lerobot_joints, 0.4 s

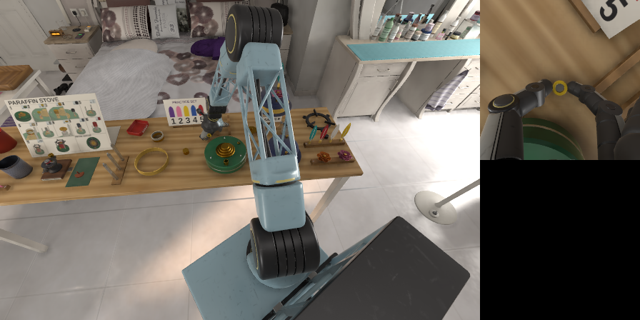R joints 26 48 13 103 1 11 52, 789 -170 31, 34 6 -94, 29 -95 4, 22, tips 0 -24 176, 30 125 157, 0 21 179, -30 125 157. Torso joints 567. Base. Camera 2 160 871, 50 -35 -79, -57 -82 0
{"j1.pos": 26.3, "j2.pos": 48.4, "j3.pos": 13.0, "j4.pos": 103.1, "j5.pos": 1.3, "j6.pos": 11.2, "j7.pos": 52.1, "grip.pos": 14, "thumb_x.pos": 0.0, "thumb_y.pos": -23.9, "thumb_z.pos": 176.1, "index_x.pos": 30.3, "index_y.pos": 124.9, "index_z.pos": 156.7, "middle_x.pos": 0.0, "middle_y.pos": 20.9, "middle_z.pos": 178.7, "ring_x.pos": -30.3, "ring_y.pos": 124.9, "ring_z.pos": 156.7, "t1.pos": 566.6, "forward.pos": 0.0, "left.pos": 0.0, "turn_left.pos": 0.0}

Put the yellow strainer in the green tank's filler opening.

{"j1.pos": 26.4, "j2.pos": 47.3, "j3.pos": 13.1, "j4.pos": 103.3, "j5.pos": 1.5, "j6.pos": 12.2, "j7.pos": 52.1, "grip.pos": 2, "thumb_x.pos": 0.0, "thumb_y.pos": -13.1, "thumb_z.pos": 172.5, "index_x.pos": 30.3, "index_y.pos": 117.5, "index_z.pos": 163.0, "middle_x.pos": 0.0, "middle_y.pos": 3.9, "middle_z.pos": 172.2, "ring_x.pos": -30.3, "ring_y.pos": 117.5, "ring_z.pos": 163.0, "t1.pos": 566.7, "forward.pos": 0.0, "left.pos": 0.0, "turn_left.pos": 0.0}
